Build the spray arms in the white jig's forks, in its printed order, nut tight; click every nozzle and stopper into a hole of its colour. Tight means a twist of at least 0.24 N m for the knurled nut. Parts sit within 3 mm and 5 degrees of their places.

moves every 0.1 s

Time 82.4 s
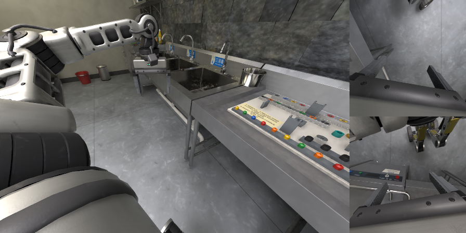C538 R582530218500600500424500565110e606509159 L480553364500600499400500496110e419511327 E540538

B446500500
B446500500
B453500500
B464500500
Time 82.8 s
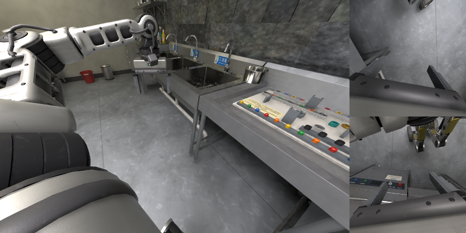C538 R582529218500600500424500565110e607509159 L480552364500600500400500496110e420511328 E540538

B479500500
B494500502
B502500509
B502500520
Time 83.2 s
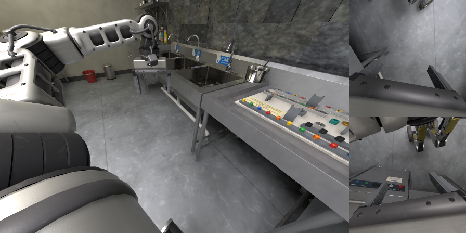C538 R582530218500600500424500565110e606509159 L480553364500600500400500496110e419511327 E540538

L499500500500499500500 B500500532
L498500499 B500500544
R500500501 L499500500 B500500554
L499500500 B499500562
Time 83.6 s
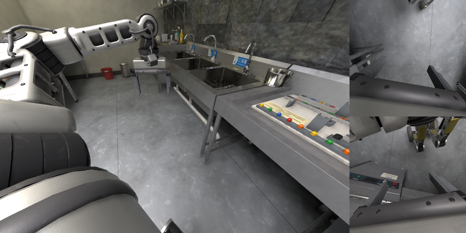C538 R582530218500600500424500565110e606509159 L480553364500600500400500495110e419511327 E540538

B499500568
R500500500 B500500572
B500500575
B500500576
